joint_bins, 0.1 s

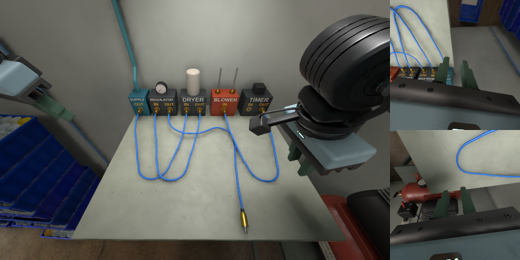R joints 151 44 -96 131 -67 105 -11, 361 -221 132, 2 -30 -95, 100 9 -1, 25. L joints 151 68 -90 119 -77 94 -143, 456 310 189, 28 -9 -96, 28 96 0, 25. Torso joints 335. Base. Head 0 45. Camera 218 0 377, 70 0 -71, 0 -100 0

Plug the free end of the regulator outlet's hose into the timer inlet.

127 123 126 127 134 124 155 57 129 132 130 129 129 130 125 59 128 128 128 128 128 128
